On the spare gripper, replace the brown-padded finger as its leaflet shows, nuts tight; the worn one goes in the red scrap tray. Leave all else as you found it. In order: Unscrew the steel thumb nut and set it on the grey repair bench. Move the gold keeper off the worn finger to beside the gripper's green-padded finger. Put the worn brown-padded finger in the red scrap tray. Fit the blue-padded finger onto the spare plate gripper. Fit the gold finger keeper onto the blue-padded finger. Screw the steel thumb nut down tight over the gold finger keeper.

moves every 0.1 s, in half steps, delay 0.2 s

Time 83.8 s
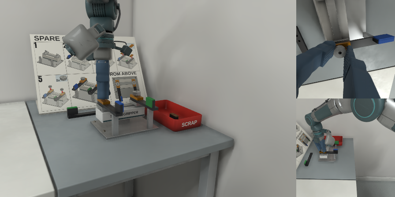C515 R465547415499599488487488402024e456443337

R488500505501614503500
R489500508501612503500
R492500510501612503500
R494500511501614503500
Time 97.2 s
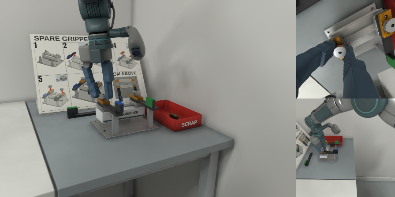C515 R468548417512599497596488475024e453438335

R491496488499598502500
R489496487500610500500
R487496491500612500500
R486496492499612502500
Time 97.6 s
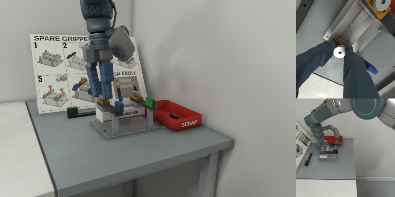C515 R467548416508599491565488425024e454441337

R485496494501612503500
R486496497501612503500
R487496500499612502500
R487496502500612500500
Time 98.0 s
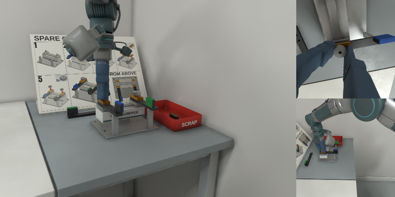C515 R465548415499599488488488401024e456442337

R488496505500614500500
R489496508501614503500
R492496510501612503500
R495496509502612501500
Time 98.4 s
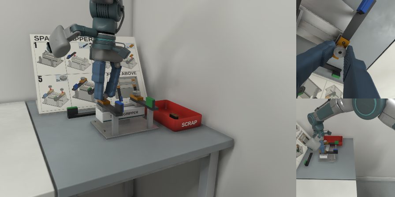C515 R462548416491599493418488444024e458440336

R497496510500612500500
R501496510499612502500
R504496509501612503500
R505496507502612501500
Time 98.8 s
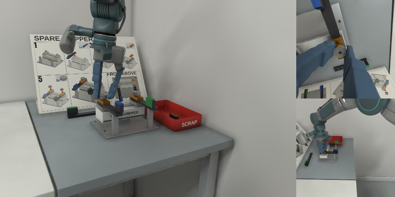C515 R462548419489599502404488524024e458437335

R508496507502612501500
R509496505502612501500
R511496501502612501500
R510496499502612501500
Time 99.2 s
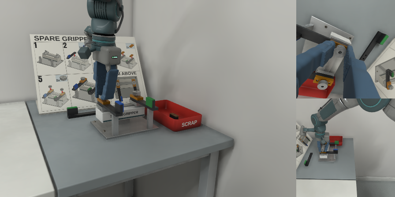C515 R464548421494599510454488588024e457434333

R511496497502612501500
R510496494500614500500
R509496491500614500500
R508496489500612500500
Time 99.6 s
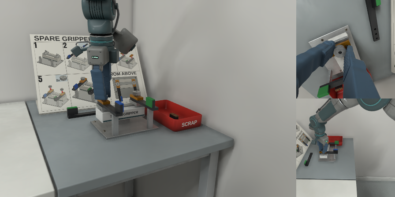C515 R466548421504599511534488593024e455433333

R505496487500608500500
R504496489500586500500
R500496491500558500500
R498496495500530500500
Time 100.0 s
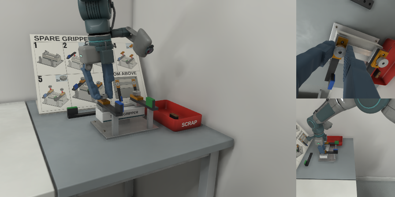C515 R468548420511599505591488539024e453435334

hold
hold
R503496499500498500516
R507496499500496500500
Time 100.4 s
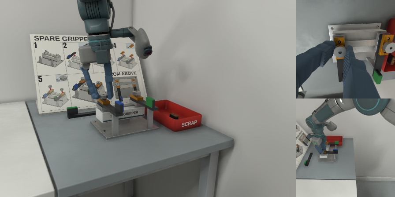C515 R468548419512599503597488521024e453436335

R507496504500480500500
R504498505500458500500
R496498507500426500500
R490496510500400500500
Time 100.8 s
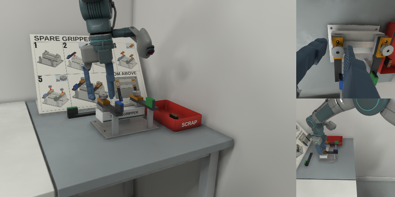C515 R469548420511599504593488536040e454436335

R487494511501390498500
R485496510503388499500
R482496504502388501500
R479496500500388500500
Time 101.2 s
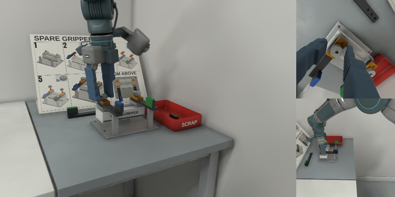C515 R467548423505599511540488591040e455435334

R479496497501388498500
R479498493502386501500
R482498488502386501500
R485496485500388500500
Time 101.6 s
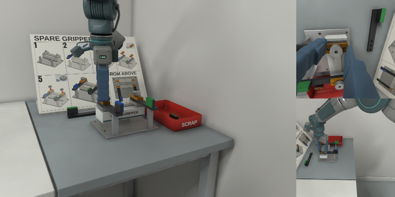C515 R463548423495599511459488590040e456435334

R485496481500388500500
R488496480500388500500
R494498478500388500500
R497498476500386500500
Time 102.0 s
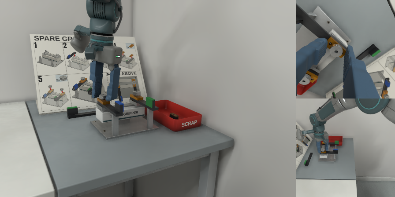C515 R460548420489599504405488530040e457437335

R504498477500386500500
R507496479500388500500
R511498481498388499500
R511496483499388497500
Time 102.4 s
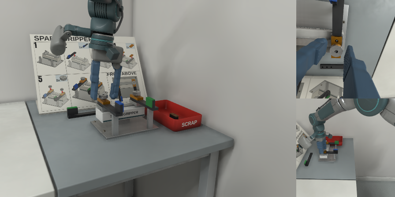C515 R461548416489599494415488449040e457439335

R515498485499388497500
R517496489500388500500
R519498494498388499500
R519498499499388497500
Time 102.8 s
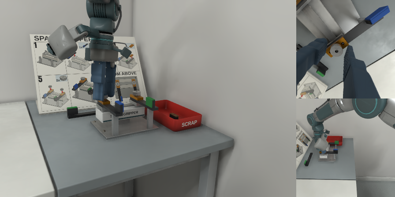C515 R464548413497599489482488402040e456440336

R516498504501388498500
R515494506501388498500
R513496509501388498500
R509496512501392498500
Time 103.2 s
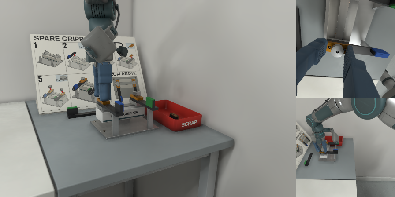C515 R468548414507599490561488422040e455440336

R501498510501414498500
R494496506501442498460
R494496503501472498500
hold
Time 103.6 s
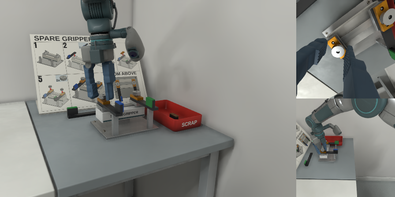C515 R469548417511599497596488474040e454438336

hold
hold
hold
R499496497500502500500
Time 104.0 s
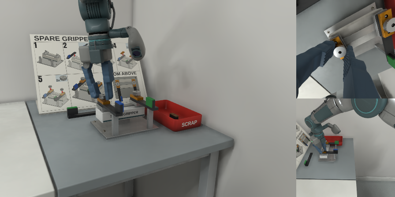C515 R468548417512599497597488477024e453438336

R498496495500520500500
R497496494502542501500
R494496490502572501500
R492496489501598503500
R488496489499610502500
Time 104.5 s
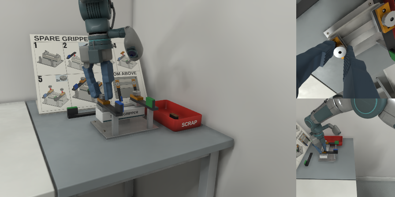C515 R468548417511599495589488457024e453439336

R487496491499614502500
R486496492499614502500
R487496495501612503500
R485496499502612501500
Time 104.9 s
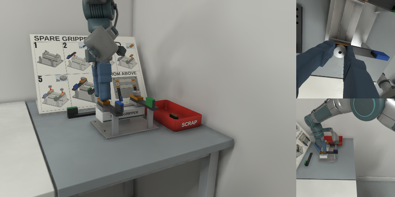C515 R466548415504599488529488405024e455442337

R486496501500612500500
R487496502501612503500
R488496505501612503500
R492496507499612502500
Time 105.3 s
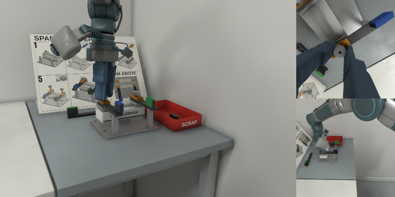C515 R463548415494599490448488415024e457442337

R493496508499612502500
R495496509501612503500
R497496510501614503500
R501496510501614503500
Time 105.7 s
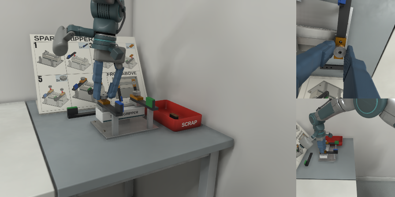C515 R462548418488599498402488482024e458438335

R504496509499612502500
R505496507499612502500
R508496507502612501500
R510496503502612501500
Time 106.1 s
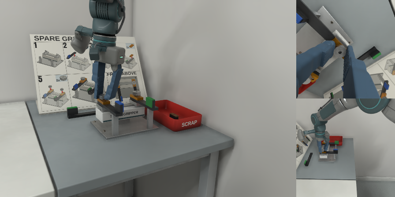C515 R462548420490599507422488561024e458435334

R511496501502612501500
R510496499502612501500
R511496497500612500500
R510496494500614500500
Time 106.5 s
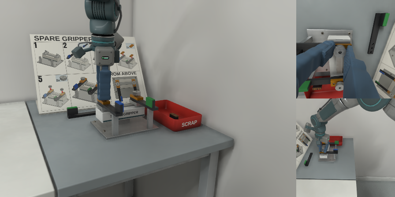C515 R465548422499599512493488599024e456433333

R509496491500614500500
R507496488500612500500
R505496487500608500500
R503496490500586500500
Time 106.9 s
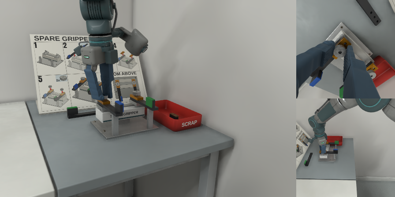C515 R468548421508599509570488571024e454434334

R500496491500558500500
R498496495500530500500
hold
hold
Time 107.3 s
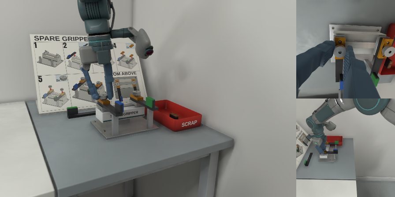C515 R468548419512599503597488523024e453436335

R503496499500500500516
R506496501500496500500
R509496505500480500500
R506498506500460500500
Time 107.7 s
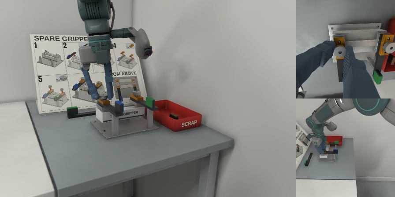C515 R469548419512599503597488521025e454436335

R498498508500432500500
R491496509500408500500
R486496508503396499500
R485496507503394499500
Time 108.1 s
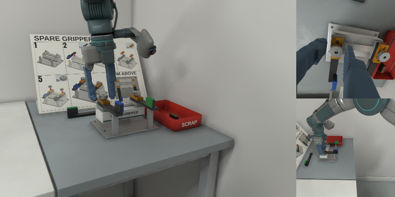C515 R469548421510599506582488556040e455436335

R484494505501394498500
R480496503500394500500
R480496498502394501500
R481498494502394501500
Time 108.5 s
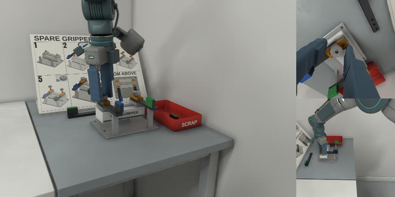C515 R466548423503599512517488598040e455435334

R483496489500394500500
R484496487500396500500
R485496485500396500500
R489498483500394500500
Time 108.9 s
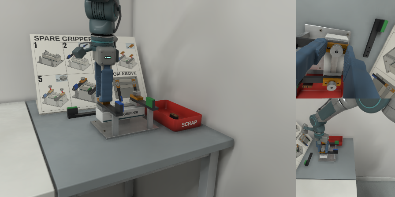C515 R462548422493599510443488581040e457436334

R493498480500394500500
R497498480500398500500
R502496483500420500500
R506496489500446500460
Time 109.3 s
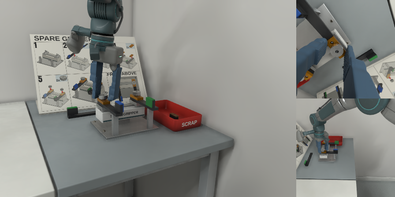C515 R460548419489599502402488517040e457438335

R506496494500472500500
hold
hold
R497496496500504500500
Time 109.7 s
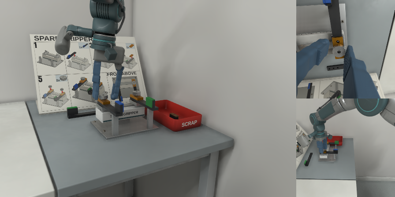C515 R462548418488599498402488482025e458439335

R498496499500520500500
R499496502500544500500
R500496504500574500500
R501496507500598500500
